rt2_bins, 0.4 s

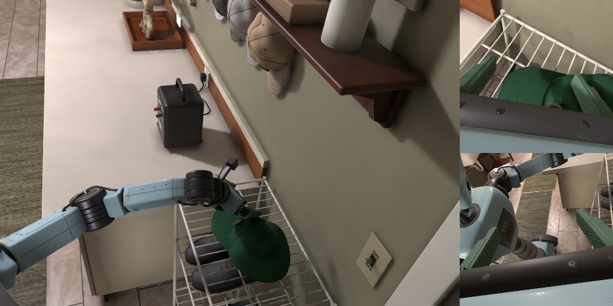R 331 -92 1336, -31 79 -52, 95 29 -12, 110. L 681 385 1081, 73 23 -65, 30 -95 0, 110. Camera 316 -304 1908, 31 70 -65, 94 -32 10

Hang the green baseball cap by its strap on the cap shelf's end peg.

0 128 128 128 128 128 128 0 93 113 127 128 130 127 0
